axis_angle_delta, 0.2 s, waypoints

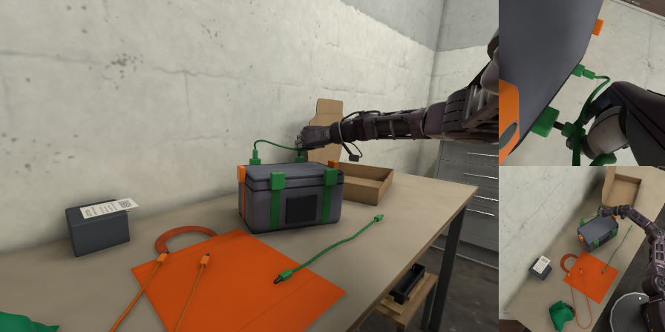R 180 -774 196, 41 -82 -39, 90 43 6, 4, tips 12 26 105, 13 48 106, 6 37 55, -8 35 49, -18 35 45. Base. Camera 282 22 314, 7 -97 -22, -100 -8 1

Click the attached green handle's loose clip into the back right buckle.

position: 0.0 0.0 -0.1; rotation: 0.71 0.68 -0.19 0.1; gripper: 0.0; thumb: 0.1 0.9 -0.2; index: 0.1 -0.9 -0.3; middle: 0.0 0.0 0.1; ring: 0.0 -0.1 0.1; little: 0.0 0.0 0.0
base: 0.0 0.0 0.0
